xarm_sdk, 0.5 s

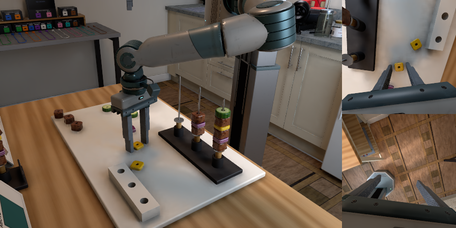R 449 -369 294, 0 0 -100, -14 -99 0, 128. L 527 547 29, 0 0 -100, 79 61 0, 50. Base. Camera 591 1272 496, -20 -87 -46, -98 21 1
right.set_servo_cartesian([449.5, -368.5, 293.8, -179.9, 0.2, -7.8])
right.set_gripper_position(850)
left.set_servo_cartesian([527.0, 546.6, 28.9, -179.9, -0.3, 127.4])
left.set_gripper_position(329)
base.move(0.0, 0.0, 0.0)

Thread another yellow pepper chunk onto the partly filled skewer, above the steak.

right.set_servo_cartesian([449.6, -368.3, 293.9, -179.9, 0.2, -7.8])
left.set_servo_cartesian([527.8, 547.2, 28.6, -179.8, -0.3, 127.4])
left.set_gripper_position(190)
base.move(0.1, -0.1, 0.0)
